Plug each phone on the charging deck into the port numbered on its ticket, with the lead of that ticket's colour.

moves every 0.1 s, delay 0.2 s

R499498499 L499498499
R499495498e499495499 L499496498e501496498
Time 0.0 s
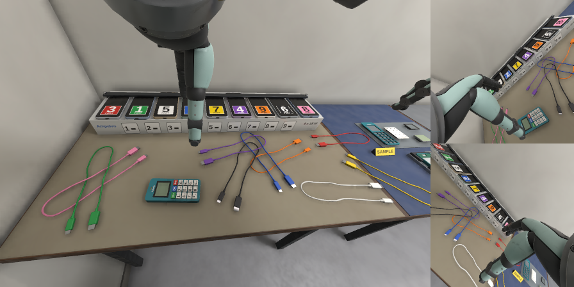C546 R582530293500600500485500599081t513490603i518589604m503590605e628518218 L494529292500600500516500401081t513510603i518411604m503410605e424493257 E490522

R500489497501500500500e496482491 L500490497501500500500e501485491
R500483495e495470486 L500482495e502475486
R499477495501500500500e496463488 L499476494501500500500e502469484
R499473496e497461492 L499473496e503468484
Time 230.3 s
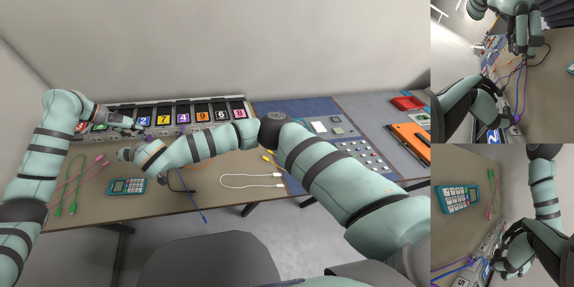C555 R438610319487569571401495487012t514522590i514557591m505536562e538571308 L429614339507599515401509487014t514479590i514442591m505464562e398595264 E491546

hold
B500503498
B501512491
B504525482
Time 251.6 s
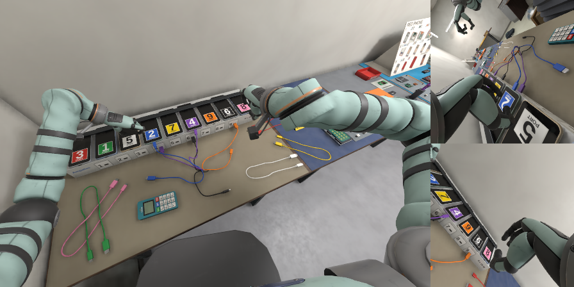C555 R529577337505592538458467585013t514521590i514557592m505536563e608555295 L429614339507599515401509487014t514479590i514442591m505464562e400597264 E491546

R537482513505494499500
R526486509504495500500
R515490505503497500500
R507494502
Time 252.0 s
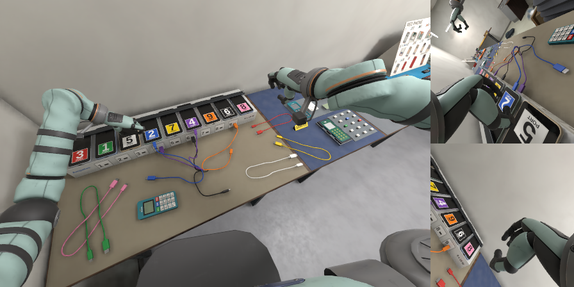C555 R547568344502588547449461577013t514521590i514557592m505536563e624543275 L429614339506599515401509487014t514479590i514442591m505464562e399597264 E491546

R502498500
hold
hold
hold
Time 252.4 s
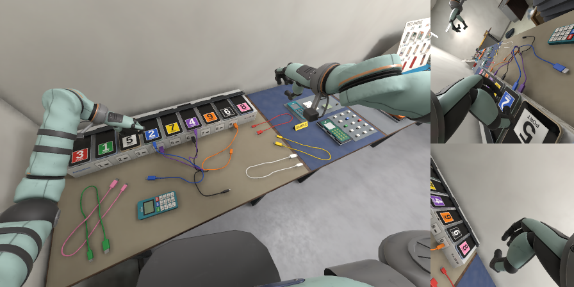C555 R550567345501588548448459575013t514521590i514557592m505536563e626539269 L429614339506599515401509487014t514479590i514442591m505464562e400597264 E491546

hold
R499498498
R498499498
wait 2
R500498499
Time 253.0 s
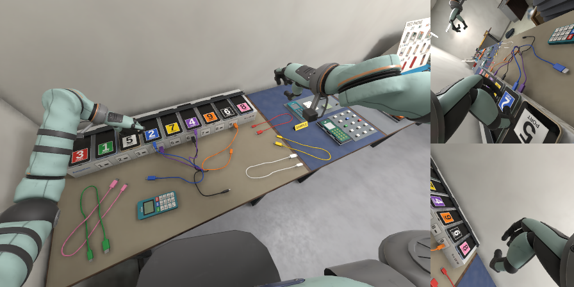C555 R549567344501588548448459575013t514521590i514557592m505536563e626539270 L429614339506599515401508487014t514479590i514442591m505464562e400597264 E491546

hold
B501496504
B504485517
B508470534
B512458548
B514451556
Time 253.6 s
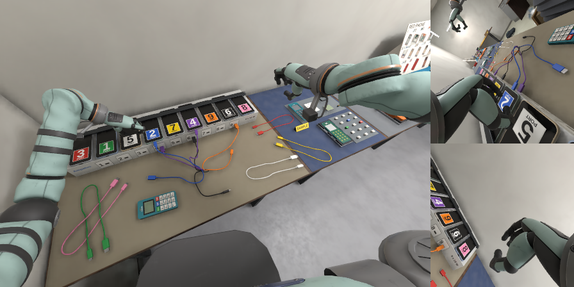C555 R550566345502587548448459575013t514521590i514557592m505536563e628539271 L430614340507599515401509487014t514479590i514442591m505464562e401597265 E491546

B515449558
B513453553
B510464541
B506479525
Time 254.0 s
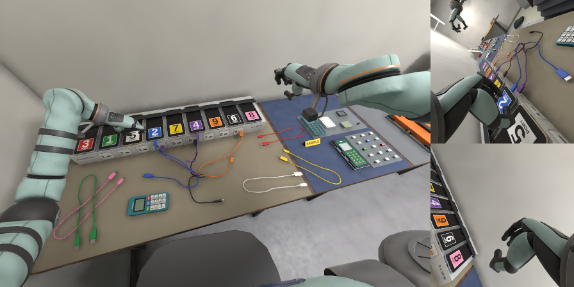C555 R549567345501588548448459575013t514521590i514557592m505536563e625539270 L429614340506599515401508487014t514479590i514442591m505464562e399597265 E491546

hold
hold
hold
hold
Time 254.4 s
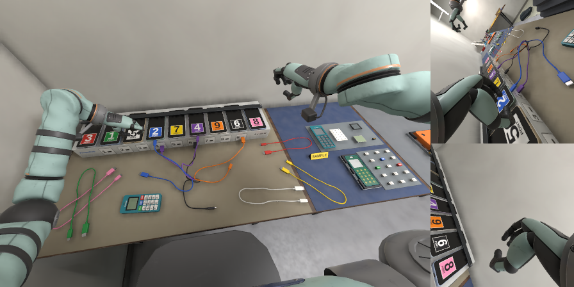C555 R548567344501588548448459575013t514521590i514557592m505536563e624539269 L428614339506599515401508487014t514479590i514442591m505464562e397597263 E491546

hold
hold
hold
hold
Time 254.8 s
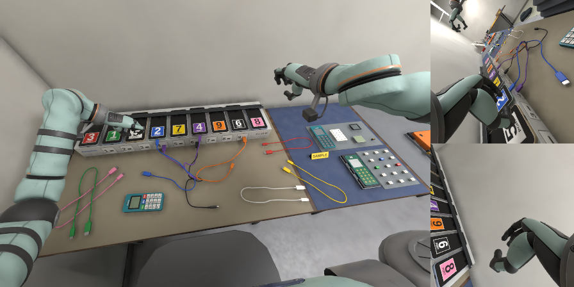C555 R549567345501588548448459575013t514521590i514557592m505536563e626539270 L429614339506599515401509487014t514479590i514442591m505464562e400597265 E491546

hold
hold
L501499496500496500500t500499500
L502500492500491501500
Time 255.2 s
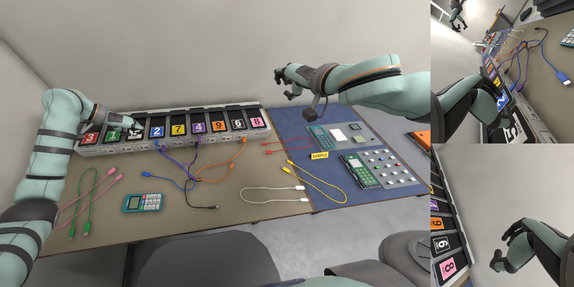C555 R549567345501588548448459575013t514521590i514557592m505536563e626539270 L429614339506599515401509487014t514479590i514442591m505464562e400597264 E491546

L502500486499484501500
L502501481499478501500
L503502476498472501500e499519469
L504502473498469501500e501520467
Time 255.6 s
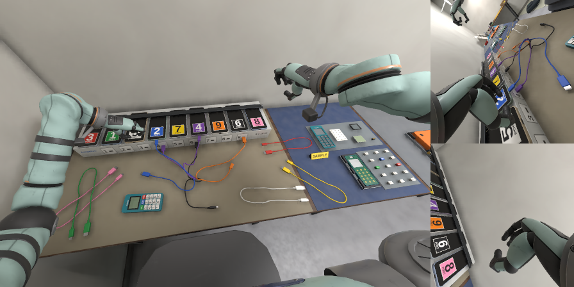C555 R549567344501588548448459575013t514521590i514557592m505536563e626539269 L430615336503599515404507473013t514479590i514442591m505464562e398600259 E491546

L505503473498467501500e502517468
L505503473497466501500e504515472
L504503474497467501500e506513476
L504505475497469500500e509513480
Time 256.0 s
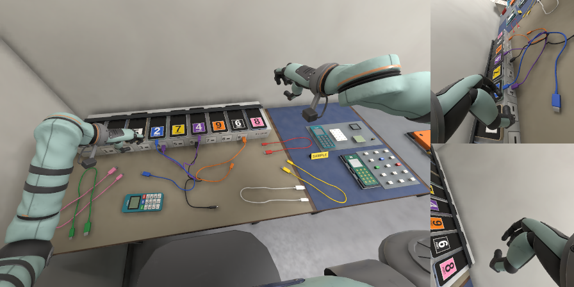C555 R549567345501588548448459575013t514521590i514557592m505536563e626539270 L431616325495599512426504433013t514478590i514442591m505464562e398608245 E491546

L503508479498475500500
L502513484498481500500
L501517490499488500500
L501521494499494500500
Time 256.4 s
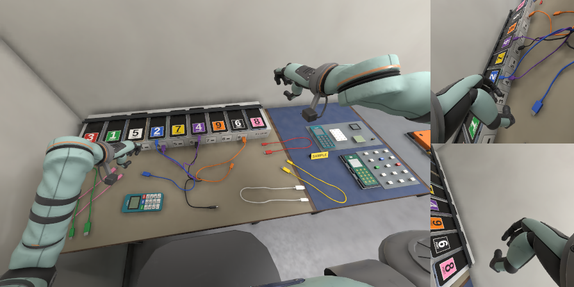C555 R549567345501588548448459575013t514521590i514557592m505536563e626540270 L432619315490599505463501407013t514478590i514442591m505464562e401614235 E491546

L500521497
L500518499500499500500
L500513499
L499508499
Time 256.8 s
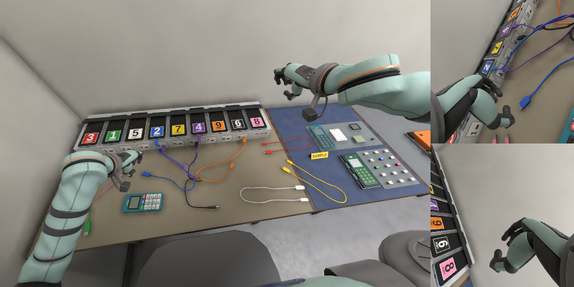C555 R549567345501588548448459575013t514521590i514557592m505536563e626540270 L433628312490599502475500403013t514478590i514442591m505464562e405617229 E491546

L499503499
hold
hold
hold
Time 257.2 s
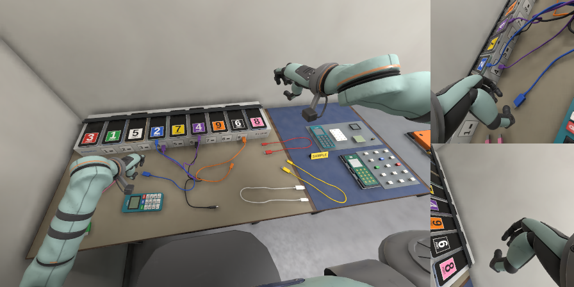C555 R549567345501588548448459575013t514521590i514557592m505536563e626540270 L433632312490599503475500403013t514478590i514442591m505464562e406618226 E491546

hold
hold
L499499499
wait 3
L502502500
L505507500
L507512500
L508514501
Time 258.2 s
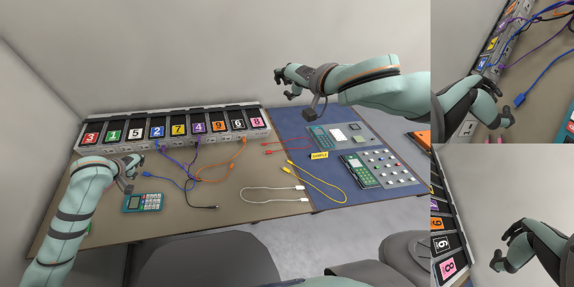C555 R549567345501588548448459575013t514521590i514557592m505536563e626540270 L433633312490599503475500403013t514478590i514442591m505464562e406618226 E491546

L507514500
L504512499
L501510499
L500508499
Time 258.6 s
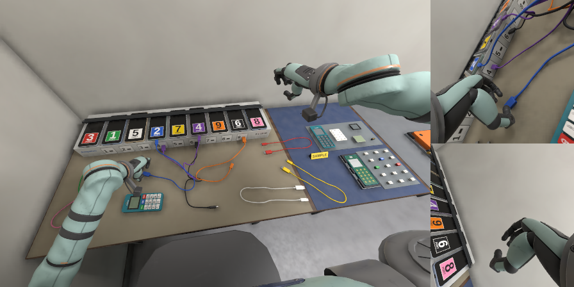C555 R549567345501588548448459575013t514521590i514557592m505536563e626540270 L436639313490599503475500403013t514478590i514442591m505464562e408619225 E491546

L500505499
L500503499
Li500500501
L500501499
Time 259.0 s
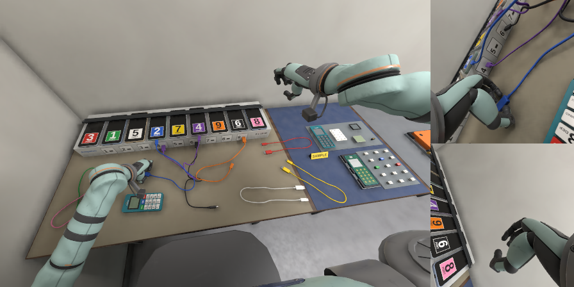C555 R549567345501588548448459575013t514521590i514557592m505536563e626540270 L437643313490599503475500403013t514478590i514443591m505464562e409620224 E491546

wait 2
Rt500497500i499504499 Lt500495500i500504501
hold
Ri500503500
Li500504501
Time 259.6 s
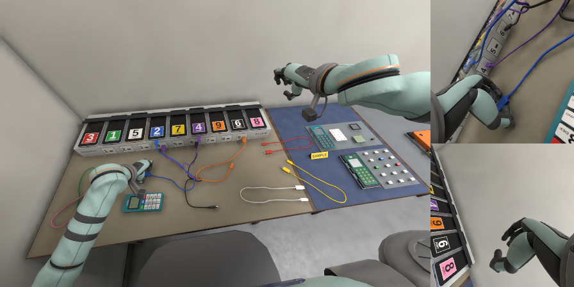C555 R549567345501588548448459575013t514521590i514557592m505536563e626540270 L437643313490599503475500403012t514478590i514443591m505464562e409620224 E491546

Li500504501
Lt500499500
Lt500499500i500505500
Lt500498500
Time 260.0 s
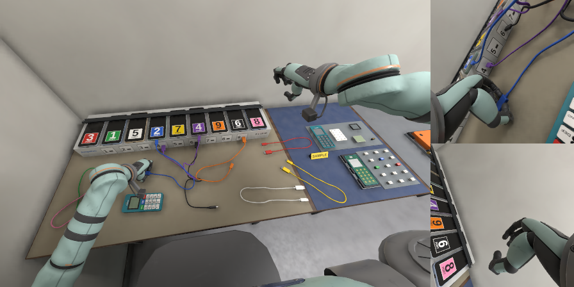C555 R549567345501588548448459575017t514519590i514561592m505536563e626540270 L437643313490599503475501403007t514473590i514445591m505464562e409620224 E491546

hold
Lt500501500i500501500
Lt501498498i501504498m500500498
Lt501495497i501507497m500500497
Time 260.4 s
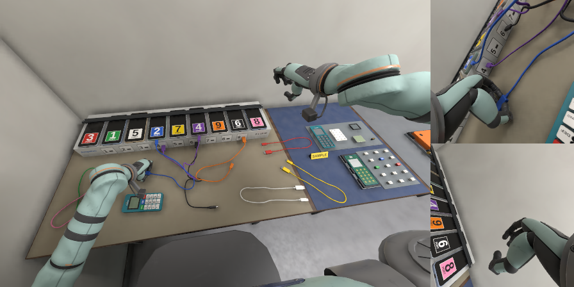C555 R549567345501588548448459575017t514519590i514561592m505536563e626540270 L437643313490599503475500403005t514473590i515446591m505464562e409620224 E491546

R496500498500499499500
R490502496500497498500 L499498499m500500497
R480506493500495497500 L499495499t501495498m500500497
R469511490500493496500 L499490499t501494498
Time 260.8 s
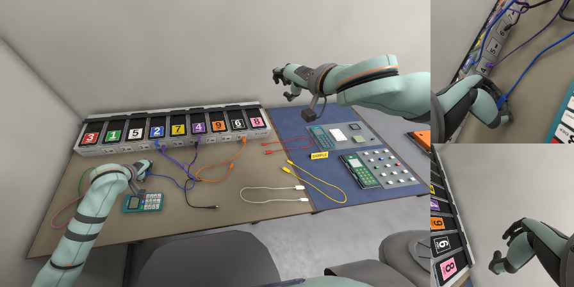C555 R548568345502588548447460575017t514519590i514561592m505536563e626540271 L437644313490599503475500403004t515472589i515447590m505464559e409620224 E491546

R458515487500490494500 L499484499i501506498m500500497
R450519484500487492500 L500477499
R446520482500486491500 L500470499500501500500
R446520481501486491500 L499465500500502500500t500493497i501507498m500500498
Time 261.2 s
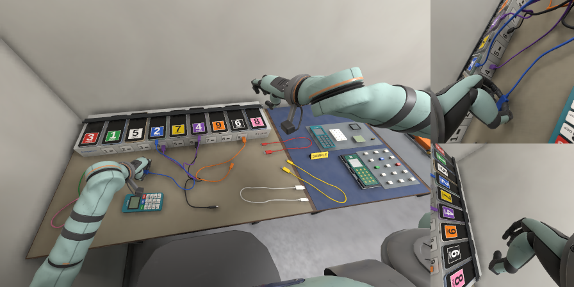C555 R533574340502588548435465567017t514519590i514561592m505536563e620549281 L437639313490599503475500403004t515472590i515448591m505463556e408619225 E491546

R446521481501486492500 L496467500500506500500e493494517
R446521481502487492500 L493474500500512500500
R445521481503487492500 L489484501500519500500m500499499
R445521482503487493500 L484494502500525500500
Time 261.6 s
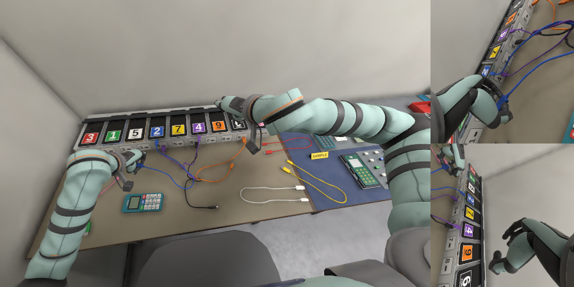C555 R510584333504587550418474551017t514519590i514561592m505536563e603561298 L436625313490599504469500405004t514473590i515448591m505463554e406618231 E491546

R446521481503487493500 L482502503500530500500e480487500
R447521481503487493500 L481506503501532499500e485489503
R447522482504487494500 L481507504501533499500e486488507
R447521482505487494500 L481507504500534500500e487487513
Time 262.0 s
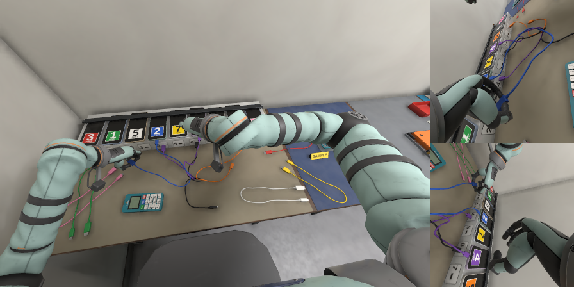C555 R486593325504584555407483533017t514519590i514561592m505536563e580570308 L429624314492599507434500425005t514473590i515448591m505463553e397611232 E491546

R448521482505487494500 L482508504500532500500e491487517
R448522482505487495500 L485508506501529500500
R448521482506487496500 L490508509501523500500
R448521482506487496500e454501491 L495509513500516501500
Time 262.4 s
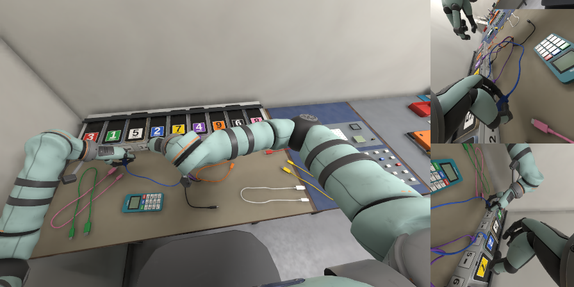C555 R462603318502579561401491514017t514518590i514561592m505536563e557575310 L421628317497599510406501465005t514473590i515448591m505463553e392606237 E491546

R450521484506488497500e455499489 L499509515500510501500
R454522487506489498500e459500486 L503508515
R460523493505491498500 L505506513
R468522502503493499500 L504503509
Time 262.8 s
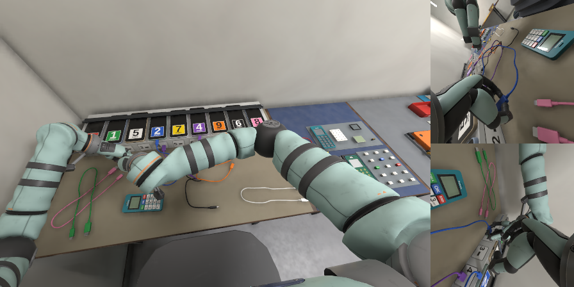C555 R439613311495573569400498495017t514518590i514560592m505536563e536576306 L419633323500599511401501486005t514473590i515448591m505463553e393603246 E491546

R478521510502496500500 L503502504
R488519515501498501500e489499494
R494515516e492494498
R498509512e494493500
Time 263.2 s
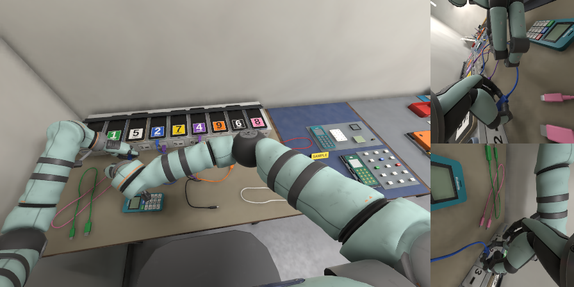C555 R425624313491569572401501487017t514518590i514560592m505536563e523577300 L420635327499599511401501486005t514473590i515448591m505463553e396603250 E491546

R500504507
R501501503
hold
hold
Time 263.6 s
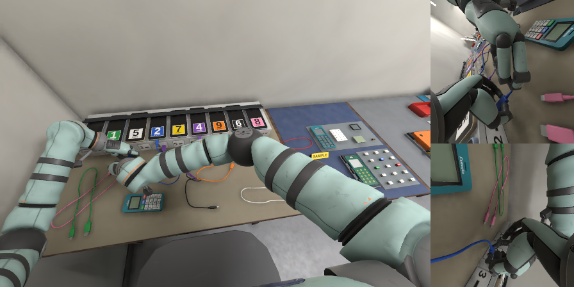C555 R424628318490569572401500486017t514518590i514560592m505536563e521575299 L420635326499599511401501486005t514473590i515448591m505463553e396603250 E491546

hold
hold
hold
R502498500 L502498500
R503498500
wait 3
